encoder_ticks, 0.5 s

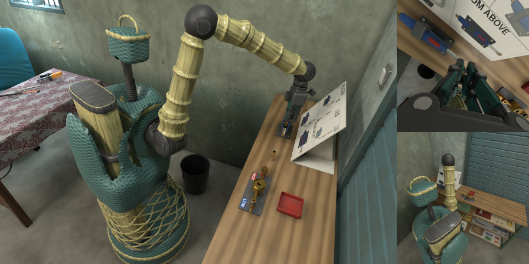R joints 170 6 -37 108 2 -60 12, 531 -566 176, 0 0 -100, -77 -64 0, 9. Torso joints 416. Base. Camera -457 -903 856, 56 53 -63, 69 -72 0
3981,2117,1626,3280,2065,1365,2183,9,416,0,0,2048

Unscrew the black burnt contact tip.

3986,2113,1642,3285,2065,1369,1521,0,415,0,0,2048
